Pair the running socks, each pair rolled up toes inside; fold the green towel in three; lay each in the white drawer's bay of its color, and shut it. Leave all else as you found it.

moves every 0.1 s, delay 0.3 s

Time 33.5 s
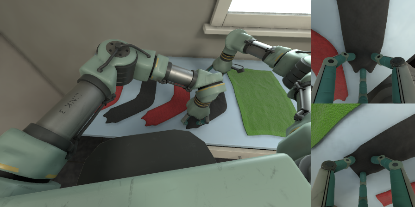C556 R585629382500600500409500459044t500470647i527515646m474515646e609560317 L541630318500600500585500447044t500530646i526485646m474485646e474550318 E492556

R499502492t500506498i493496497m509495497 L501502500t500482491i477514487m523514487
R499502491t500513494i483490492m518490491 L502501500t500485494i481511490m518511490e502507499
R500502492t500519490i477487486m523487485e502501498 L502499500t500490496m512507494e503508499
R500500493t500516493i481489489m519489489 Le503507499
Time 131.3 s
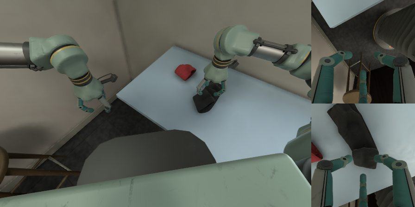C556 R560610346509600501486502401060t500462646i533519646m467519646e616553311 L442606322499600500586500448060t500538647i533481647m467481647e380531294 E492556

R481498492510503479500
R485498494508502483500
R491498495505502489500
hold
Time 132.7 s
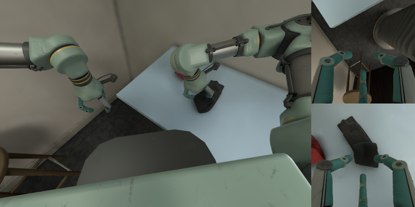C556 R550610343548586515486525404061t500461646i533519646m467519646e590540329 L442606322500600500586500448060t500538647i533481647m467481647e380531294 E492556

hold
R501504498501501498500
R502510497502502495500
R503518495503503491500
R503524495504504488500
R503528495504505486500
R503529496504505486500
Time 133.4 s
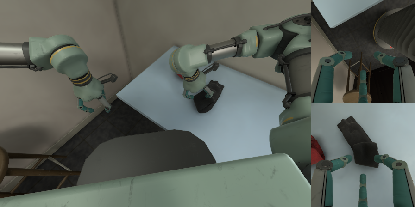C556 R550611343549586516485526405061t500461646i533519646m467519646e588541330 L442606322499600500586500448060t500538647i533481647m467481647e380531294 E492556

R503526497503504490500
R503521498t500504500i497498500m504498500
R504514499t500505500i496497500
R504509499t500508500i493495500m508496500
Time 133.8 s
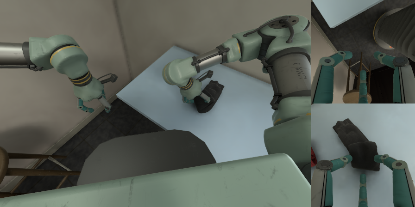C556 R551619342561578516485531406061t500461646i533519646m467519646e579543333 L442606322499600500586500448060t500538647i533481647m467481647e380531294 E492556

R504505499t500502500i498498500m503499500
R503503500t500507498i491495497m509495497
R503502500t500512496i485492494m515491494
R503502500t500514496i483491494m516490494
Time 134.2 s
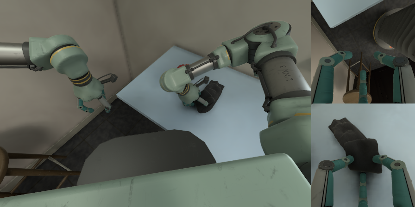C556 R552624341565574516484534407051t500466646i529517646m471517646e576547334 L442606322500600500586500448060t500538647i533481647m467481647e380531294 E492556

R503502500t500510497m512493495
R504503500t500507499i492495498m508496498
Rt500506499i494497499m506497499
R504503499t500505499i495497499m505497499
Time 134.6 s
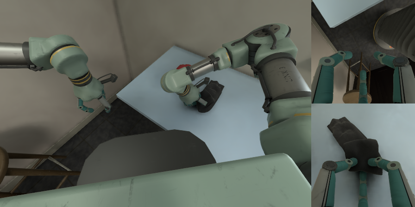C556 R553626342565574516484533407024t500478643i516509642m484509642e577548334 L442606322500600500586500448060t500538647i533481647m467481647e380531294 E492556

R503502499t500505499i494497498m506497498
R503503499t500505499i493497497m507496497
hold
Rt500505499i493497497m508496497
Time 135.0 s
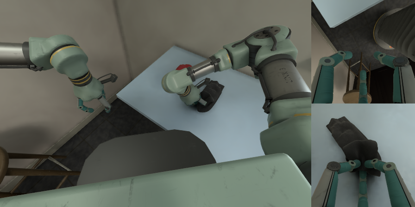C556 R554627342565574516484533407010t500485642i511506641m489506641e578549334 L442606322500600500586500448060t500538647i533481647m467481647e380531294 E492556

R501499500
Rt500506498i492497497
Ri492497497m509495496
R501498500500499501500t500506498
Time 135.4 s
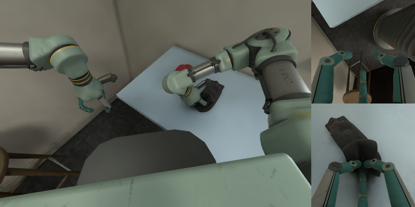C556 R555628342565574516484533407007t500487643i510504642m490505642e578550334 L442606322500600500586500448060t500538647i533481647m467481647e380531294 E492556

R503490501498497506500t500506498i491496496m510495495
R506482502496494513500
R509475505494491518500t500507497e559503476
R512473506493490521500i490496495m511494494e564506470
R515474509493489522500t500507497
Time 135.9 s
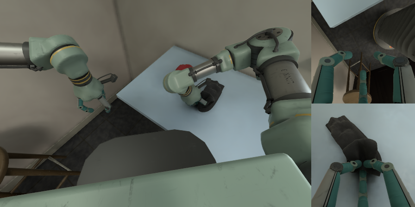C556 R555627342563576516485532407007t500487644i510504643m490505643e580550333 L442606322500600500586500448060t500538647i533481647m467481647e380531294 E492556

R517476511492489522500t500507497
R518478513492489522500
R519480514491489521500t500508497i490495495m512494494
R520483515491489521500
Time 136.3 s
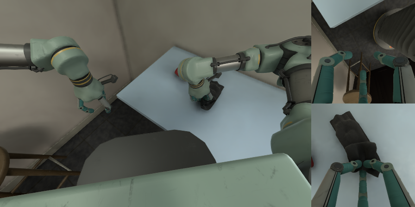C556 R558621345543589515489522403006t500488644i509504643m490505644e597552325 L442607322499600500586500448060t500538647i533481647m467481647e380531294 E492556

R521486516490489521500t500508496
R522489517489489521500i489495494m513493493
R522492517489489520500t500509496
R522496517488489520500
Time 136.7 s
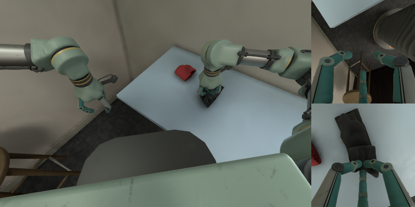C556 R563616349521597510496511401006t500489645i509504643m490505645e612554314 L442607322499600500586500448060t500538647i533481647m467481647e380531294 E492556

R521499517488489520500
R520502517487489519500i488494494m514492492
R519505517487488519500
R518507516486488518500
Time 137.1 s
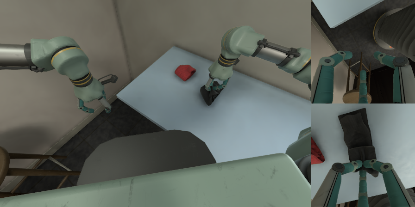C556 R569614354499600498506498400005t500489645i509504644m490505645e620556307 L442607322499600500586500448060t500538647i533481647m467481647e380531294 E492556

R517510514486489518500t500509495m515492491
R515513513485489518500
R513516511485489517500
R511519509484489516500
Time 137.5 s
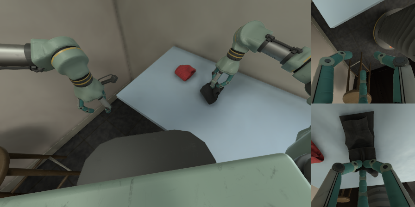C556 R574616359480596482519486403005t500489645i508504644m489505646e620559306 L442607322499600500586500448060t500538647i533481647m467481647e380531294 E492556

R508519507484490515500
R505514505488493511500
hold
R501502500
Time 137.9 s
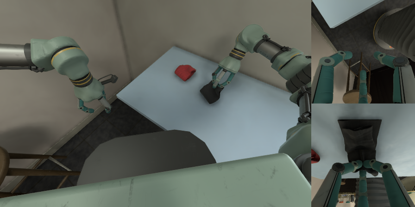C556 R578621362467587464533475409005t500490645i508504644m489505646e612563312 L442607322499600500586500448060t500538647i533481647m467481647e380531294 E492556

hold
R500499498500499500500
hold
hold
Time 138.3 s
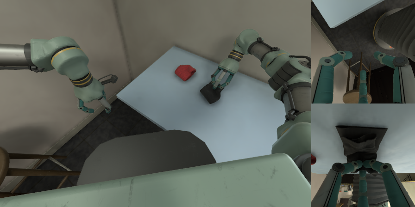C556 R579623363462581455540471413005t500490644i508504644m489505646e604565319 L442607322499600500586500448060t500538647i533481647m467481647e380531294 E492556

hold
hold
Rt500506497i491495495m512494493
Rt500492500i505503499m498502498
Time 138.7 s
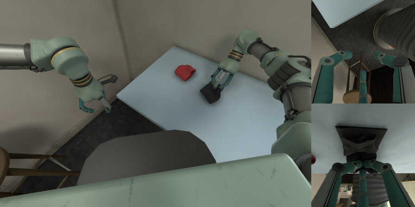C556 R579624363462581455540471413005t500490644i508504644m489505646e603566319 L442607322499600500586500448060t500538647i533481647m467481647e380531294 E492556

Rt500477502i520512502m483511501
Rt500475502i525515502m477514501
R499498498t500478502i522514503m478513502
Rt500489500i512507501m488507500
Rt500496500m495503500
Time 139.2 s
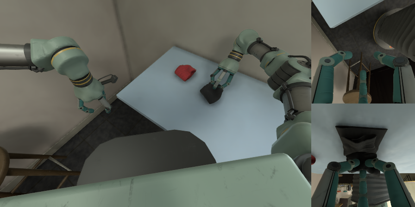C556 R579624363462581455540471413027t500476646i517510645m482510645e603565319 L442607322499600500586500448060t500538647i533481647m467481647e380531294 E492556

hold
R499496498502501498500
R499492499505502495500
R500486499509503491500
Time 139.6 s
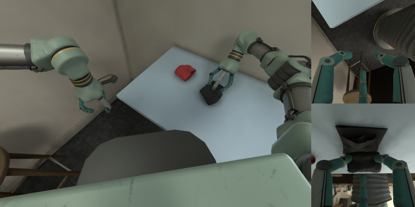C556 R579624363462581455541471413062t500461647i534519647m466519646e604565319 L442607322499600500586500448060t500538647i533481647m467481647e380531294 E492556

R500480499513504487500
R499476498516504483500
R498474497518504481500
R495475495519505481500i499500500m501500500
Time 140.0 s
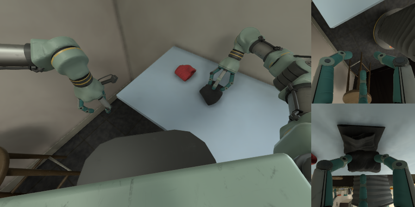C556 R579622363466585460537473411062t500461647i534519647m466520646e606564317 L442607322499600500586500448060t500538647i533481647m467481647e380531294 E492556

R491476493519505481500
R487481489519505481500
R483486486519505480500
R480491484519505480500
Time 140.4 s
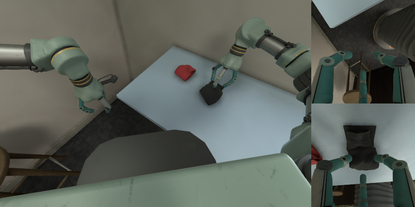C556 R579615363482596477529483406062t500461647i534519647m466520646e615560311 L442607322499600500586500448060t500538647i533481647m467481647e380531294 E492556

R478495483519505481500
R478496483519505481500t500501500
R478498482518505481500
R478498482518505481500
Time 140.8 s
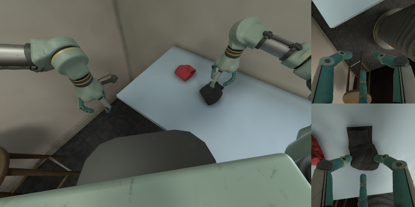C556 R575611360503600498522497402062t500461647i533519647m467520646e619556308 L442607322499600500586500448060t500538647i533481647m467481647e380531294 E492556

R478499482518505480500
R480499484517505482500
R483499487515504485500
R488499490511503489500
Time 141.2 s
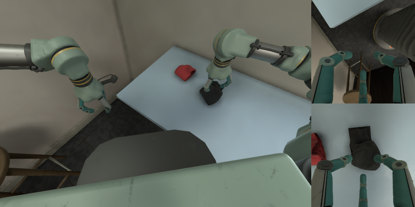C556 R569611356523596516518512402061t500462647i533519647m467520646e617554310 L442607322499600500586500448060t500538647i533481647m467481647e380531294 E492556

R493499494
hold
hold
hold
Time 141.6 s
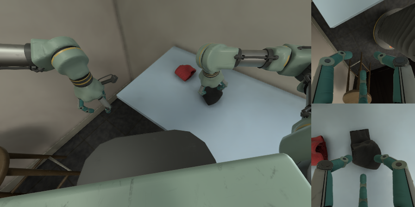C556 R565611352539588529517524404061t500462647i533519647m467520646e610551316 L442607322499600500586500448060t500538647i533481647m467481647e380531294 E492556

hold
R500504497502501498500
R500510496503503495500
R500518494505505492500
R499524494507507489500
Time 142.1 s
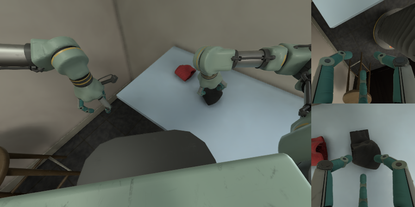C556 R564611352540587530516525405061t500462647i533519647m467520646e608551318 L442607322499600500586500448060t500538647i533481647m467481647e380531294 E492556

R500528494508508488500
R501529495508508488500
R501526497506506491500
R502520498t500504500i497498500m503498500
